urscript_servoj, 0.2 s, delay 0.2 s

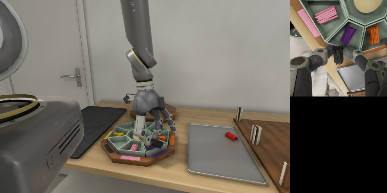R joints 47 30 12 134 -45 24 33, 351 -249 898, -6 -11 -99, 78 -63 2, 19, tips 0 -24 176, 30 102 172, 0 19 178, -30 103 172. Torso joints 831. Base. Camera -155 -222 1193, 96 -1 -27, -2 -100 -2
servoj([0.8153, 0.5176, 0.2082, 2.3303, -0.7789, 0.4196, 0.5746])
rq_move(222)
set_thumb([0.000, -0.024, 0.176])
set_index([0.030, 0.102, 0.172])
set_middle([0.000, 0.019, 0.178])
set_ring([-0.030, 0.103, 0.172])
set_torso([0.831])
set_base([0.000, 0.000, 0.0000])

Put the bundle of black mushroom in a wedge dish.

servoj([0.6807, 0.4819, 0.2488, 2.4352, -0.9912, 0.3044, 0.4369])
rq_move(247)
set_thumb([0.000, -0.019, 0.175])
set_middle([0.000, 0.013, 0.176])
set_base([0.000, 0.000, 0.0005])
